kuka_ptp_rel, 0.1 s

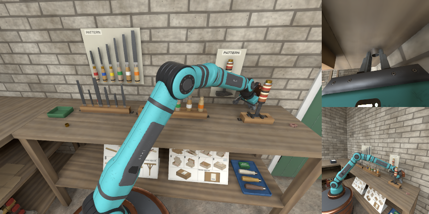R joints 73 32 77 -14 35 22, 322 -987 17, 3 -60 -80, 100 5 0, 22. Camera -296 -140 507, 83 -26 -49, -31 -95 -1

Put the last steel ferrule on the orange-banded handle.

PTP_REL {A1 0.01, A2 -0.10, A3 -0.21, A4 0.11, A5 0.30, A6 -0.14}
GRIP(0.0)
